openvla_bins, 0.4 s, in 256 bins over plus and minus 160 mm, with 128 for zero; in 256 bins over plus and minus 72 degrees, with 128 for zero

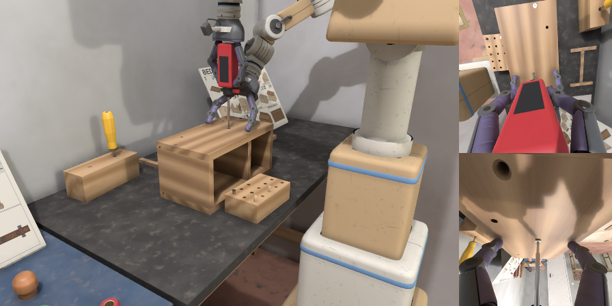R -3 -81 962, -37 90 -24, 83 20 -53, 111, tips 0 -64 146, 0 64 146. L -7 -187 915, -3 94 35, -77 -24 59, 35, tips 0 23 144, 0 -29 145. Base. Camera 430, 0 -93 -36

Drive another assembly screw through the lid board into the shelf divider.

128 128 128 128 128 128 193 128 128 128 128 128 128 128 130 129 128 128 128 40 128 128 128 128 128 128 128 128 128
